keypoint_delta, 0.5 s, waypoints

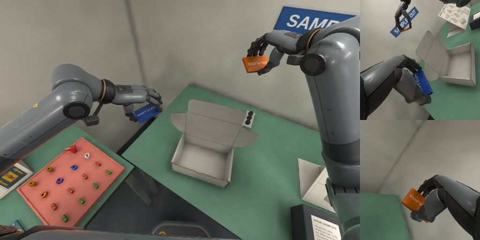R 253 243 446, -12 91 40, -27 -42 87, 51, tips 17 13 124, 27 81 125, 6 80 125, -15 78 121. L -116 368 336, 16 97 18, -89 22 -41, 76, tips 17 -3 124, 28 -94 125, 6 -96 125, -17 -94 121. Base. Head 3 50. Camera 648, 0 77 64, 100 0 0

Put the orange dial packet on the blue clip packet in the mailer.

R500500500496494513504506488t502513498i500494500m500493498r499499500 L602575457487492510478520434t501489501i499507501m500499500r500503500 B500500500
